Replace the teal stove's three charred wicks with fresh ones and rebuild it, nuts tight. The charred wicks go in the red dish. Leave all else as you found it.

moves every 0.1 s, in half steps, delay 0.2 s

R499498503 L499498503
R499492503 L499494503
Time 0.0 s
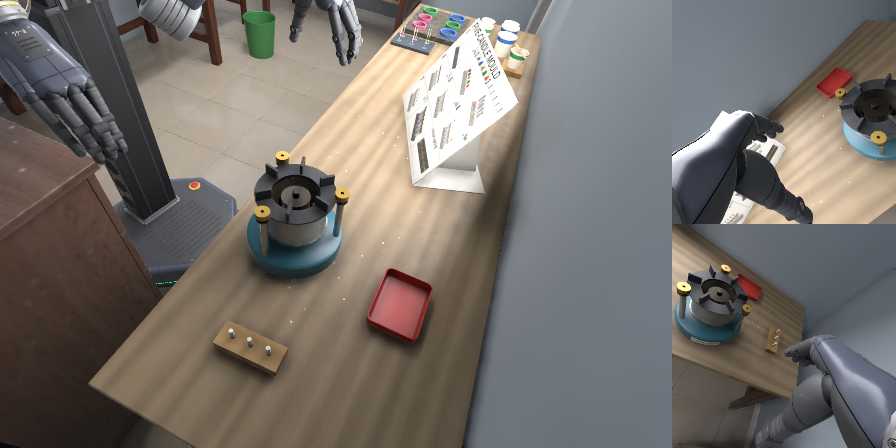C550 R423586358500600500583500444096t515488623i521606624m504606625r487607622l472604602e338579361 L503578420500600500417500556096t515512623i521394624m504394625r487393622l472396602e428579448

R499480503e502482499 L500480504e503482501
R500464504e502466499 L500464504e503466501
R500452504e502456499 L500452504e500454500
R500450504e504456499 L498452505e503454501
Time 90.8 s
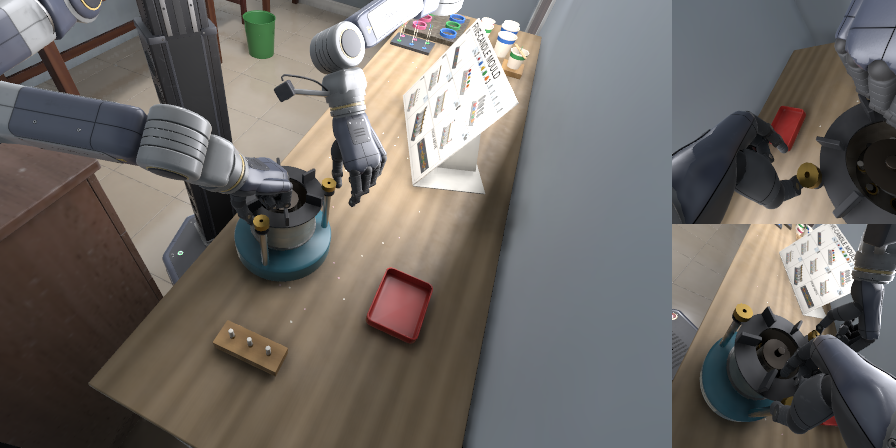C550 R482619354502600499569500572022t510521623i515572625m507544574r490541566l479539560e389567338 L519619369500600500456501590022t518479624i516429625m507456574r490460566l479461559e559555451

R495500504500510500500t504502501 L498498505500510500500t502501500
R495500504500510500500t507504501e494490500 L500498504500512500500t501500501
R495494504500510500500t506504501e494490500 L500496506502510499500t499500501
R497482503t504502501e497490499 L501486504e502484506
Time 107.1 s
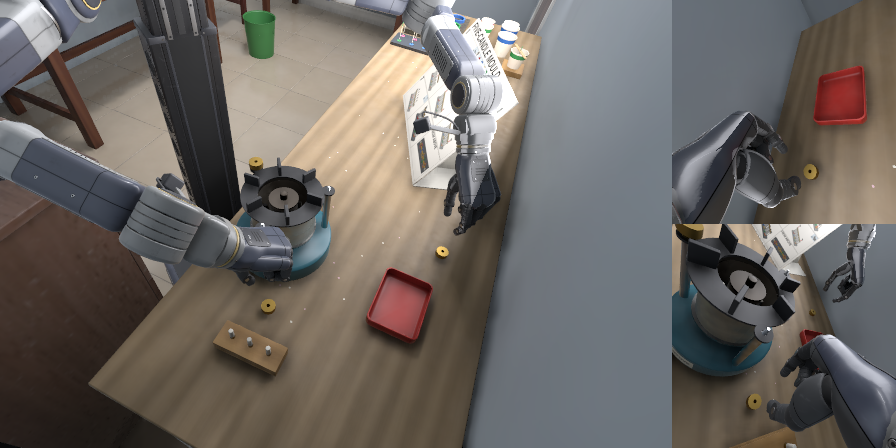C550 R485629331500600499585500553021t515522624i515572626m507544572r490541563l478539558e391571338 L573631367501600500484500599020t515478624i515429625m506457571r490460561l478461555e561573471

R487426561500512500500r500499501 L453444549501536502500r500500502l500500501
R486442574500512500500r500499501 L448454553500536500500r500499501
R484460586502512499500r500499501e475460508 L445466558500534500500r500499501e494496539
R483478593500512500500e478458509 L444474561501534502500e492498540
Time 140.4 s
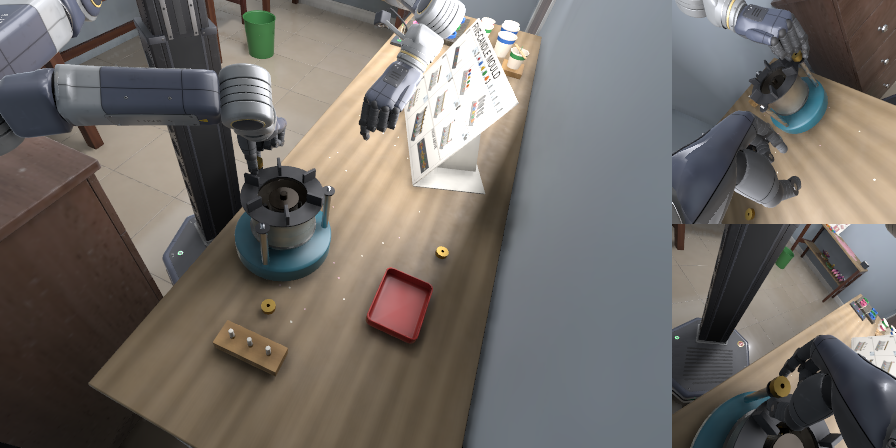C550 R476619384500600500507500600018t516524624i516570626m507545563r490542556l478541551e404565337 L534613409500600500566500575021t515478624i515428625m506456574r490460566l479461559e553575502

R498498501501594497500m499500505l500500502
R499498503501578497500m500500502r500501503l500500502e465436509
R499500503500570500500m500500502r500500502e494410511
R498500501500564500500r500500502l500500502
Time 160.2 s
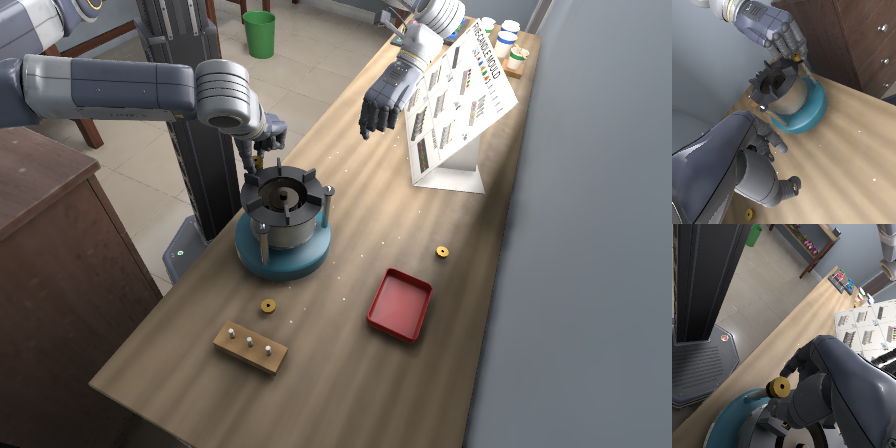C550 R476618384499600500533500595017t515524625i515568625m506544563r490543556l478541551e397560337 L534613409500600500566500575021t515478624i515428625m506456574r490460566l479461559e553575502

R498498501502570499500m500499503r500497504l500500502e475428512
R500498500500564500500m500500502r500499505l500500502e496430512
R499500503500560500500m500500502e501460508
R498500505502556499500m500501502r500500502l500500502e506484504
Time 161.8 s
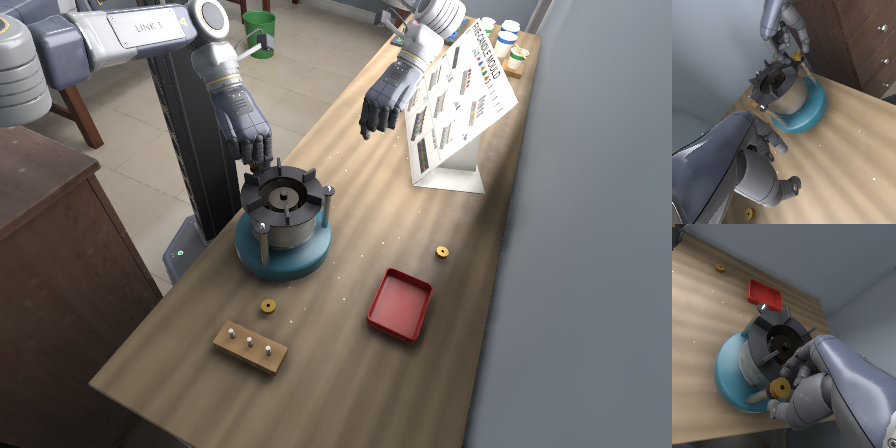C550 R476618384500600500559500419019t515523625i515571625m507544574r490540566l478539559e420555340 L534613409500600500566500575021t515478624i515428625m506456574r490460566l479461559e553575502

hold
R496500501t500503500i500499500
Rt500506500i500496500
Rt500506500
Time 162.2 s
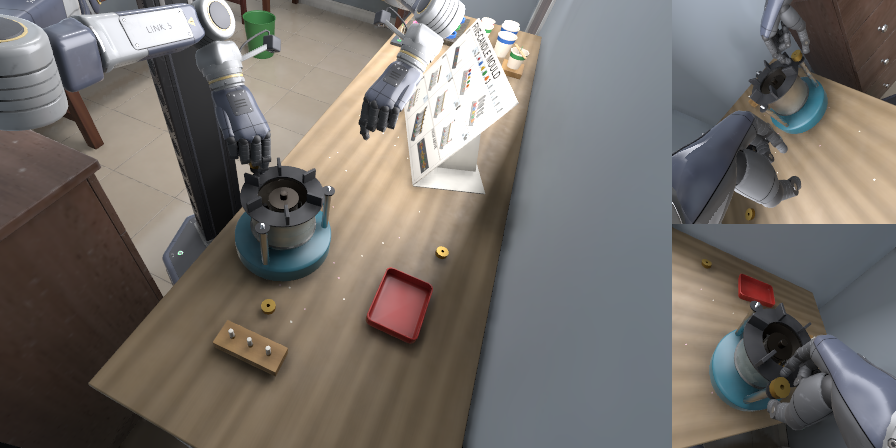C550 R476618384500600500555500416019t515523625i515571625m507544574r490540566l478539559e422555341 L534613409500600500566500575021t515478624i515428625m506456574r490460566l479461559e553575502

Rt500505500i500496500
Rt500500499i500496500
Rt500502499i500499500
Rt501511497i501491498m500500499r500500498l501500499
Rt502519495i503484495m500500497r500500497l501500497
Rt502522493i503480493r500500497e501492502
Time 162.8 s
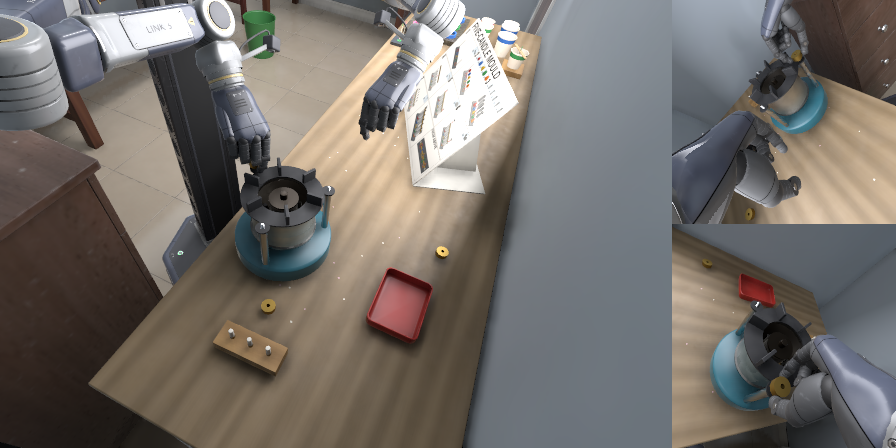C550 R476618384500600500555500417012t515528624i515567625m507544574r490540566l478539559e422555341 L534613409500600500566500575021t515478624i515428625m506456574r490460566l479461559e553575502

R498498501500488500500m500500497r500500497l501500497
R498498501500472500500t502522493m500500497r500500497
R497498499500454500500m500500497r500500497l500500498
R497498499500436500500m500500497r500500497l500500498e408480485
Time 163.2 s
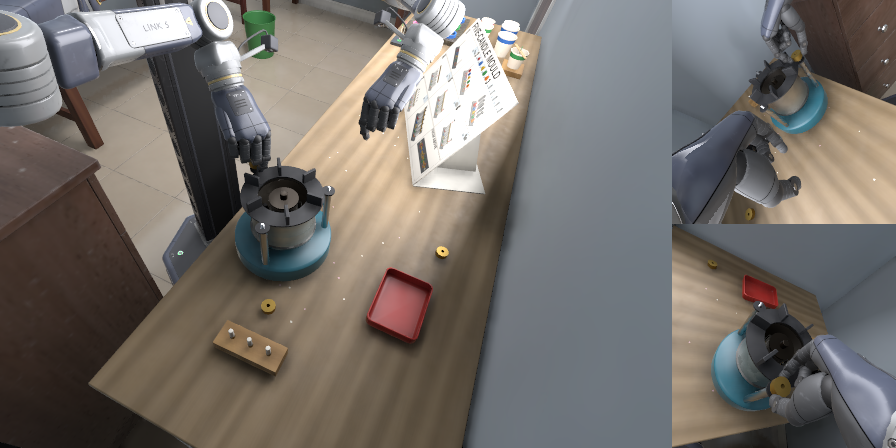C550 R476618384499600500560500420010t515530624i515565625m507544570r490540562l479539556e421554340 L534613409500600500566500575021t515478624i515428625m506456574r490460566l479461559e553575502

R498498501502424499500e391474491
R498500501501418497500m500500497r500501497l500501498
R498500501501422497500e406470507
R496500501500430500500m500500497
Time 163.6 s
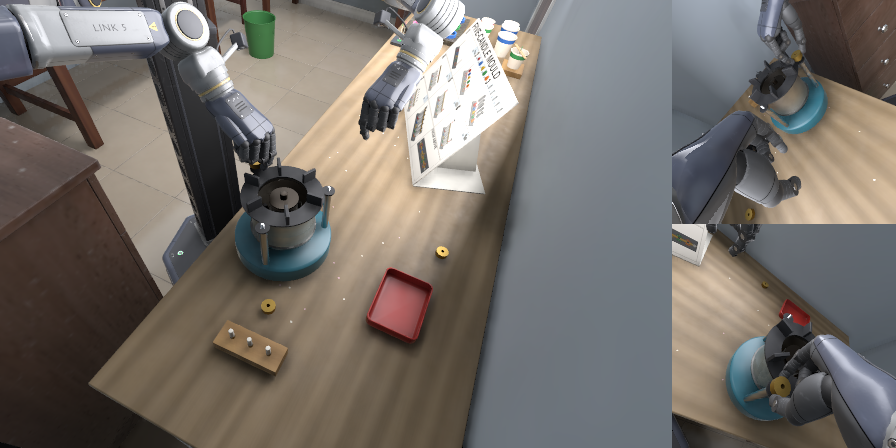C550 R475618384499600500591501459010t515530624i515565625m507544567r491540559l479539553e403550338 L534613409500600500566500575021t515478624i515428625m506456574r490460566l479461559e553575502

R498500501500436500500m500501498r499501499l500501499
R498500501502442499500e469482510
R498498501502444499500e475510501
R498500501500442500500t501521493i504480493r500502499l500501499
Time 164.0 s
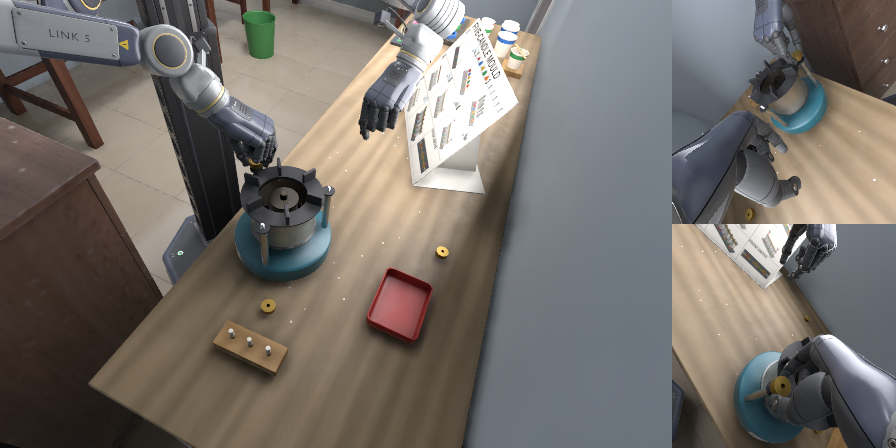C550 R475618384499600499600501509010t516530624i515566625m507545563r490541557l478541552e388542340 L534613409500600500566500575021t515478624i515428625m506456574r490460566l479461559e553575502

R500500500499438498500
R499500503499432498500
R499500503500424500500
R499500503500414500500
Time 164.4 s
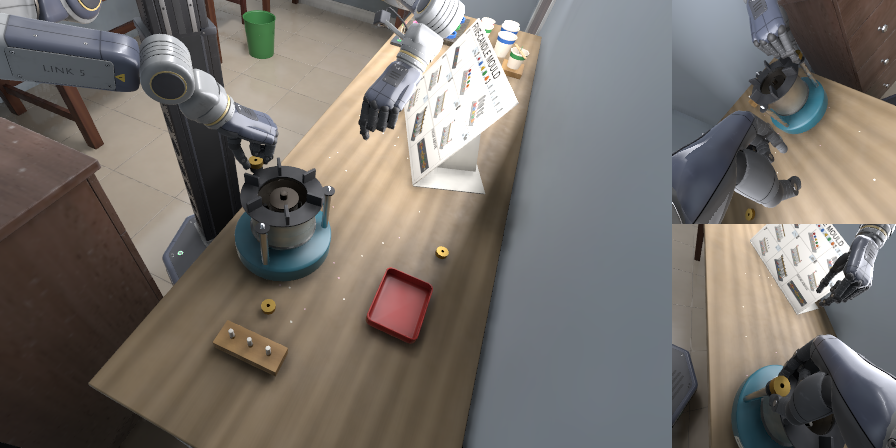C550 R476618384500600500586500551010t516530624i517566625m507545563r490543556l478542551e385548339 L534613409500600500566500575021t515478624i515428625m506456574r490460566l479461559e553575502

R499500503500406500500e568550493
R497500503500400500500
R497500503500398500500e597512501
R497500503500408500500
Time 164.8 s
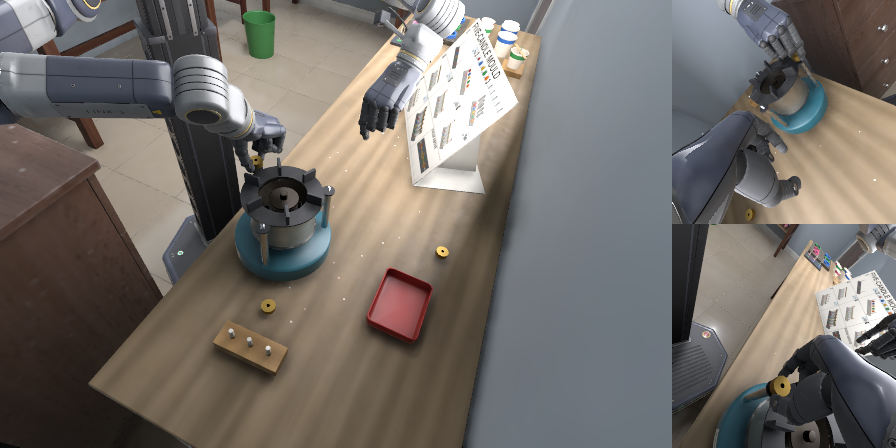C550 R476618384500600500537500593010t515531624i517566625m507545563r490543556l478542550e393562337 L534613409500600500566500575021t515478624i515428625m506456574r490460566l479461559e553575502

R497500503498422501500
R497500503498440501500e562488510
R496500501498458501500e542476507
R496500501498478501500
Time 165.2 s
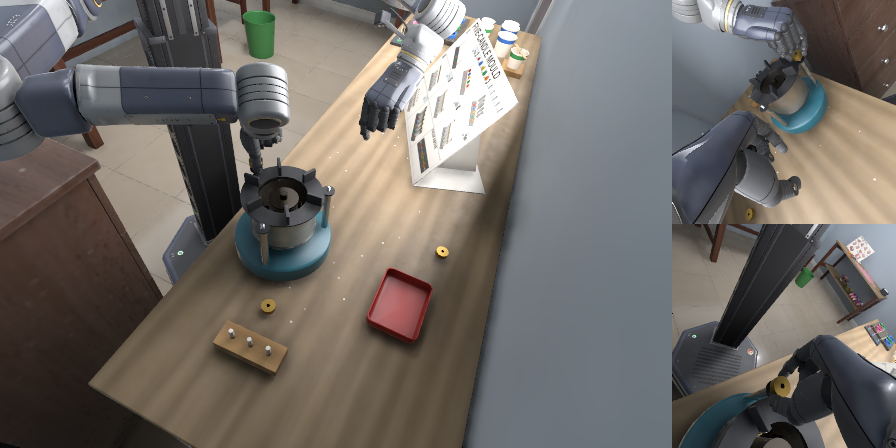C550 R476618384500600501473499596010t514530624i517565625m507545563r490543556l478542550e412565338 L534613409500600500566500575021t515478624i515428625m506456574r490460566l479461559e553575502

hold
R496500501499500498500t503521493
hold
hold
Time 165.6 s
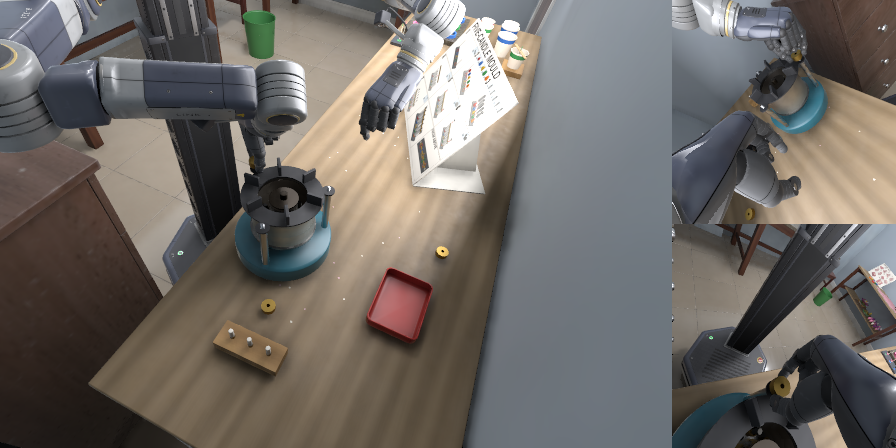C550 R476618384500600501460499592010t515530624i517565625m507545563r490543556l478542550e418562339 L534613409500600500566500575021t515478624i515428625m506456574r490460566l479461559e553575502

hold
Re501528502
Re497552503
Rt504522493e500556506
Rt503520493i501483494e504554509
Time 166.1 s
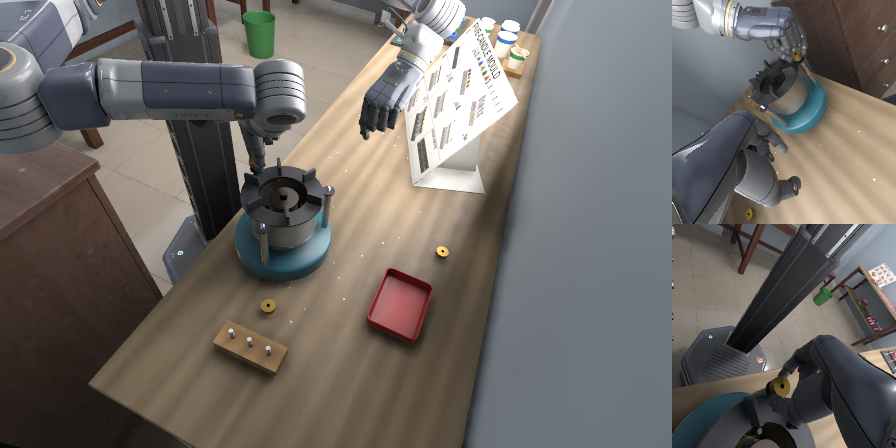C550 R476618384500600501460500592010t515530624i517565625m507545563r490543556l478542550e417564339 L534613409500600500566500575021t515478624i515428625m506456574r490460566l479461559e553575502

Rt501509498i500492498e501542508
Rt500499500i501500500
R496500501498512501500t500498500i501502500
R496500501498530501500t500498500i501503500
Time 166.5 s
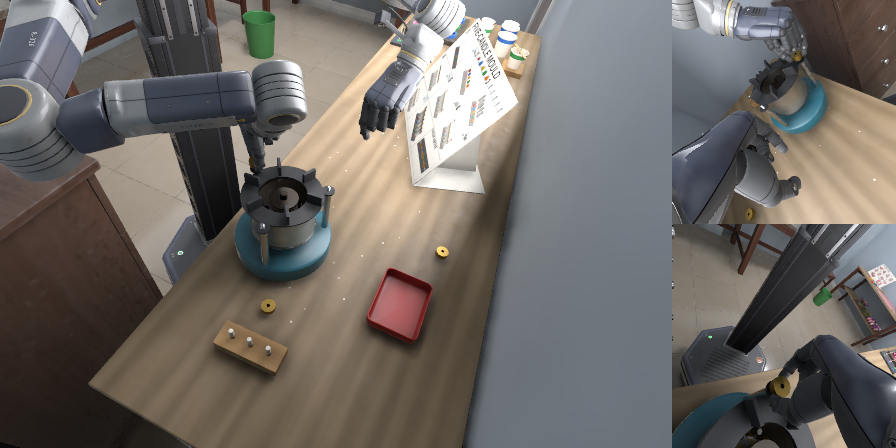C550 R476618384500600501460499592010t515530624i516565625m507545563r490543556l478542550e417575341 L534613409500600500566500575021t515478624i515428625m506456574r490460566l479461559e553575502

R496500500500552500500t500497500i500504500
R496500500500570500500i500502500
R496498500499588498500i500499500
R498498501499600498500t500497499i499500500m500499504r500499502l500499501
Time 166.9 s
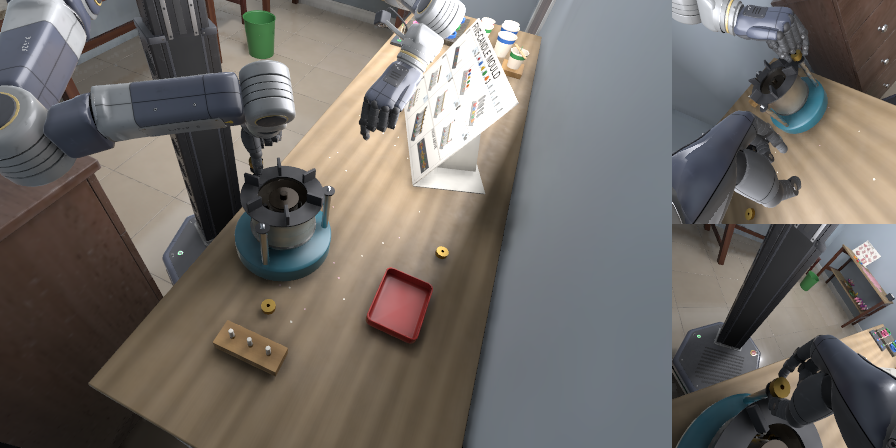C550 R476618384500600500481500598016t514526625i517569625m507545563r490543556l478542550e412577340 L534613409500600500566500575021t515478624i515428625m506456574r490460566l479461559e553575502

R498498501500608500500m500500506r500498506l501498505e406512507
R498500501500610500500t501499500i499502500m499500506r500499504l500498504
R498498501500604500500m499500506l501499505
R497498503502596499500i499501500m500499505r500498504l500499504e455510511
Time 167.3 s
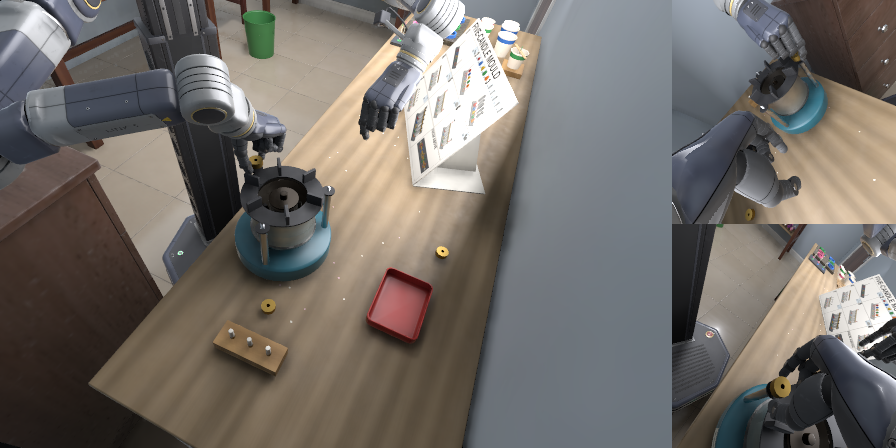C550 R475618384500600499551501586019t514523624i516569625m507544567r490542558l478541552e393582341 L533613409500600500566500575021t515478624i515428625m506456574r490460566l479461559e553575502

R497500503501590497500m500500502l501500504e480526514
R499498503499586498500m500500502l500500502
R500498500500582500500r500500502l500500501
R500500500500580500500
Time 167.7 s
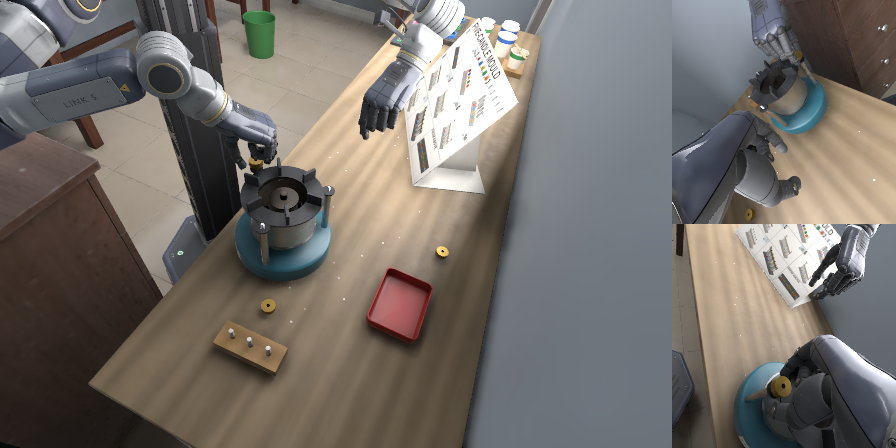C550 R475618384500600500596500529019t515523624i515571625m506544573r490540564l478539558e382584343 L533613409500600500566500575021t515478624i515428625m506456574r490460566l479461559e553575502

R500500500500570500500r500501501
R500498500500554500500r500501501
R500498500500534500500
hold
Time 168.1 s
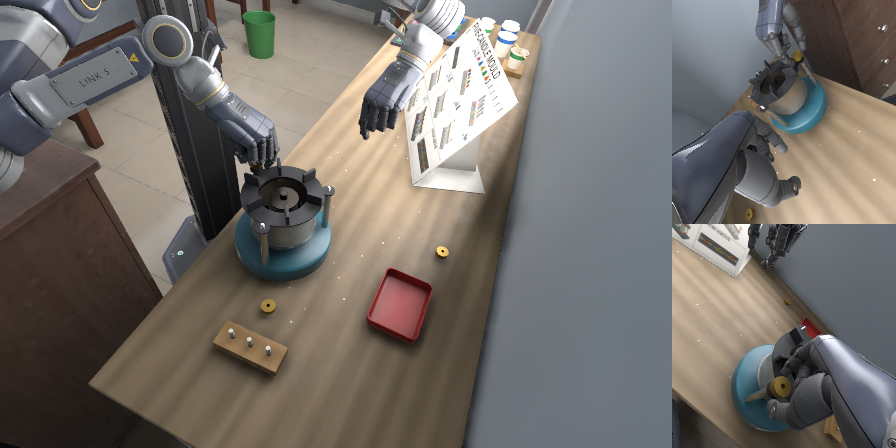C550 R475618384500600500596500471019t515523624i515571625m506544574r490540565l478539559e391588343 L534613409500600500566500575021t515478624i515428625m506456574r490460566l479461559e553575502

hold
R496500500498500501500t500501500i500501500
Rt500505500i500497500
R498500501500500500500t500505500
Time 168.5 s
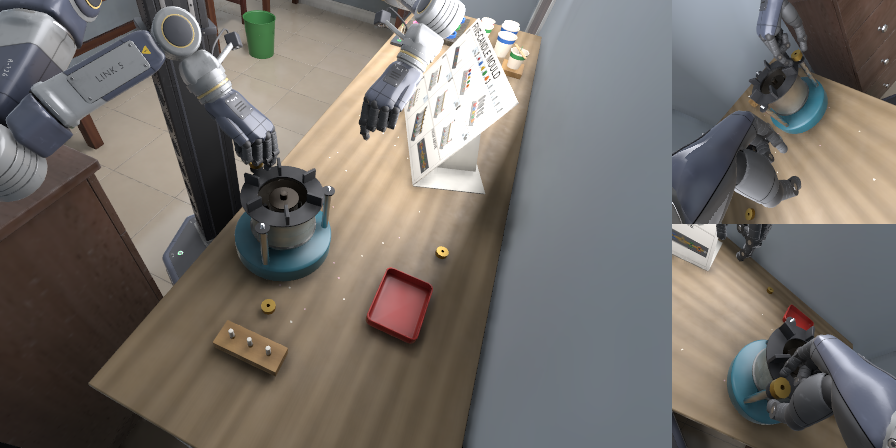C550 R476618384500600500590500457019t515523624i515571625m506544574r490540566l478539559e397590343 L534613409500600500566500575021t515478624i515428625m506456574r490460566l479461559e553575502

Rt500505500i500496500
Rt500501500i500496500
Rt500499500
Ri500496500
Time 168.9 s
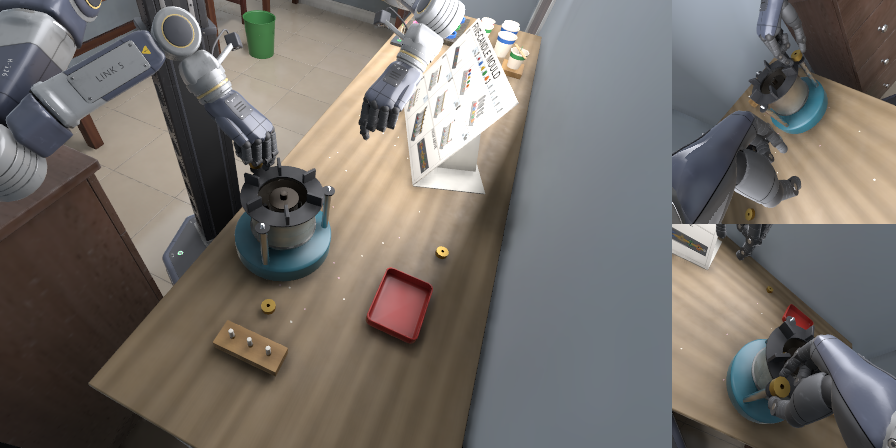C550 R476618384500600500590500457014t515527625i515568625m506544574r490540566l478539559e397589343 L534613409500600500566500575021t515478624i515428625m506456574r490460566l479461559e553575502

Rt500507498i500496499
Rt501516496i502488496m500500497r500500497l501500498
Rt502522493i503481493
Rt502521493m500500497r500500497l501501497
R499498503500490500500m500500497r500500497
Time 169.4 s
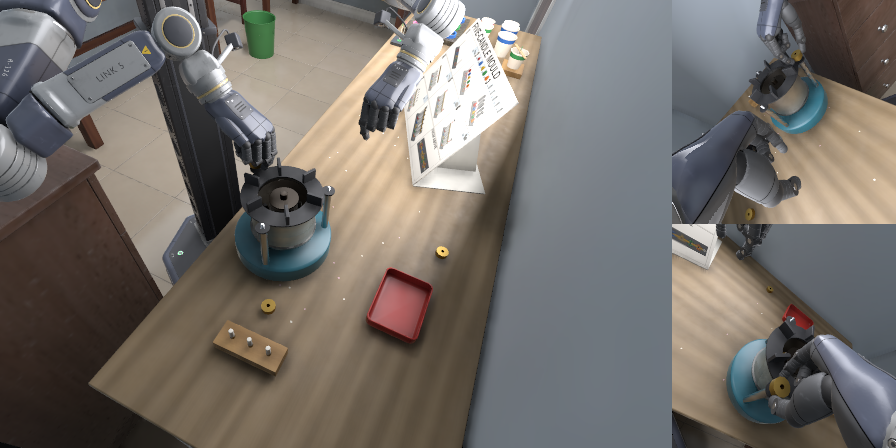C550 R476618384500600500590500457011t515528624i516565625m506544572r490540564l479539558e397589343 L534613409500600500566500575021t515478624i515428625m506456574r490460566l479461559e553575502

R499498503500474500500m500500497r500500497l501500498
R498498501500456500500i503481494m500500497r500500497l500500498
R496498501500442500500m500500497r500500497l500500498e442482499
R496498501500438500500
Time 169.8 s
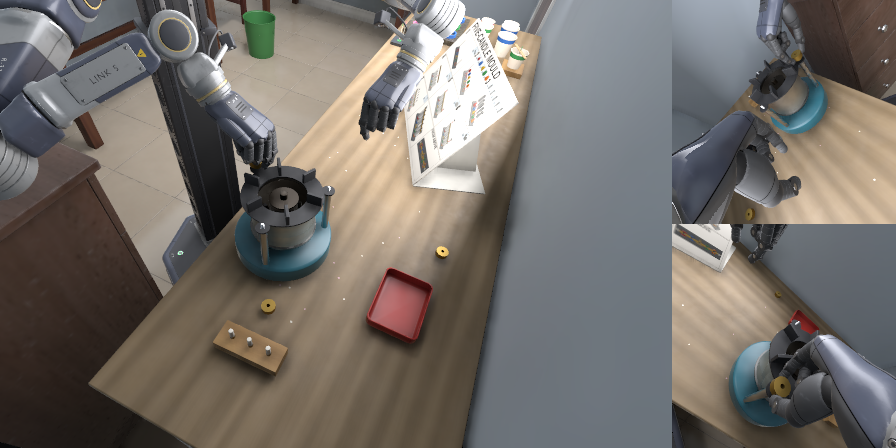C550 R476618384500600500595500470010t515529624i516565625m506544569r490540561l479540555e394589343 L534613409500600500566500575021t515478624i515428625m506456574r490460566l479461559e553575502

R498500501500438500500t503519494m500500497r500501497l500501498
R498500501501436497500
R498500501501434497500
R498500501500430500500m500501498r499501499l500501499
